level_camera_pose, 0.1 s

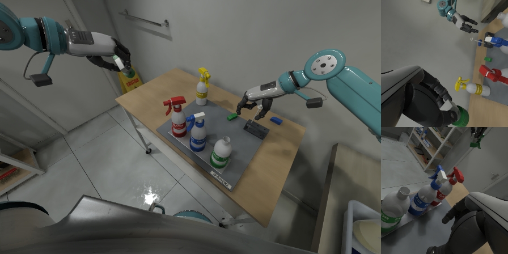R 215 342 330, -2 100 -1, -93 -2 37, 33, tips 15 14 124, 15 79 126, 6 44 74. L -211 194 394, 11 81 58, -93 28 -23, 13, tips 14 -29 124, 20 -59 124, 3 -55 126. Base. Camera 1397, 0 78 62, 100 0 0
R554586332498600499407498537033t500500500i500500500m500500500 L447548348511581558407528477013t500500500i500500500m500500500 B500500500

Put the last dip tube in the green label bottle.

R564585342499600500407499538025t500503500i500496500 L447548348511581558407528477000t498484495i500505498m501511494
